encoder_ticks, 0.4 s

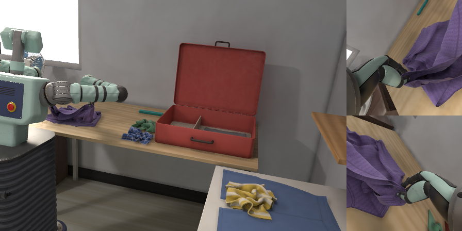R joints 75 64 -59 118 79 -87 87, 533 -151 131, 0 0 -100, 98 21 0, 0, tips 17 36 103, 20 49 105, 2 45 105. L joints 94 70 -84 115 79 -64 77, 544 157 132, 0 0 -100, -95 33 0, 0, tips 14 -38 102, 17 -44 105, 4 -42 103. Torso joints 187. Base. Camera -1256 -1110 748, 93 21 -31, 25 -97 8
2903,2774,1375,3393,2946,1059,3039,0,17,36,103,20,49,105,2,45,105,3119,2843,1094,3360,2943,1324,2925,0,14,-38,102,17,-44,105,4,-42,103,187,0,0,2048

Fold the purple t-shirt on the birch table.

2952,2774,1399,3304,3016,1065,2951,0,16,59,90,16,29,96,4,37,101,3178,2840,1086,3281,3034,1329,2851,0,16,-59,91,16,-26,96,4,-38,100,186,0,0,2048
